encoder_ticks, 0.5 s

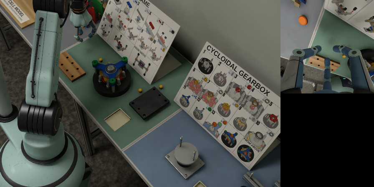R joints -45 32 91 -8 51 143, 369 384 96, 1 0 -100, -5 -100 0, 37, tips 0 -27 146, 23 13 146, -23 14 147. Torso joints 270. Base. Camera -164 -708 1265, 37 46 -81, 78 -62 0
1531,2413,3088,1957,2627,3679,37,0,-27,146,23,13,146,-23,14,147,270,0,0,2048

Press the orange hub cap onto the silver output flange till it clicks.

1483,2609,2799,1954,2709,3650,37,0,-27,146,23,13,146,-23,14,147,270,0,0,2048
